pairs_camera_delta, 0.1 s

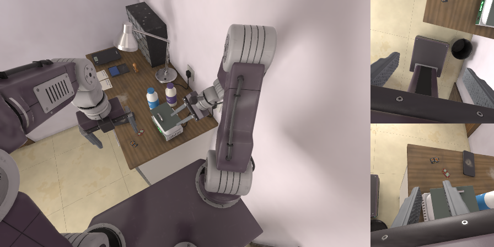R -37 -23 758, -67 40 62, -51 -86 -1, 38. L -226 42 562, 0 54 84, 87 -41 26, 110. Camera 914, 0 -53 -85

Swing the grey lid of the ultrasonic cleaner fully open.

R: position x=-8 y=+6 z=+10 rotation rx=-3.1 ry=+1.1 rz=+9.3 grip=-6 | L: position x=+0 y=+0 z=+0
